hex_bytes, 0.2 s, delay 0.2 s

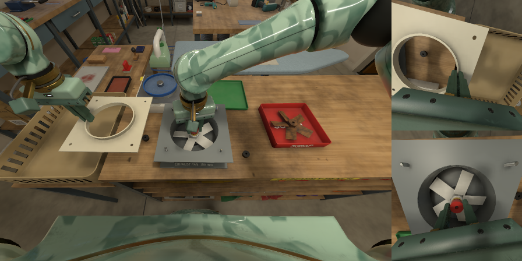R -5 371 251, 0 100 0, -98 0 -21, 29. L -324 304 247, 0 100 1, -100 0 2, 3. Base. Camera 447, 0 84 55, 100 0 0

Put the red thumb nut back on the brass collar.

80280380480B80A5DB9F6800800800800800800FFE800800800
